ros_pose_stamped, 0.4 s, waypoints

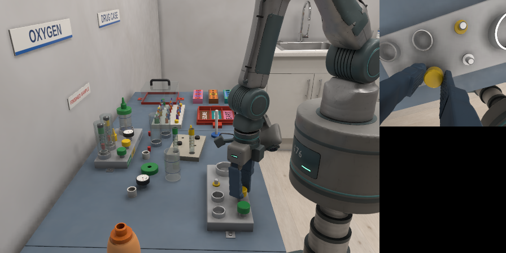R 415 108 60, -1 0 -100, -77 -63 1, 30. Base. Camera 722 763 549, -22 -89 -40, -97 24 -2
pose: {position: {x: 0.4150, y: 0.1084, z: 0.0596}, orientation: {x: 0.904, y: -0.428, z: -0.002, w: 0.002}}
gripper: {position: 0.0304}
base: {forward: 0.0000, left: 0.0000, turn_left: 0.000}

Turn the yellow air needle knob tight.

pose: {position: {x: 0.4107, y: 0.1181, z: 0.0594}, orientation: {x: 0.719, y: -0.694, z: -0.002, w: 0.004}}
gripper: {position: 0.0273}
base: {forward: 0.0001, left: -0.0003, turn_left: 0.000}
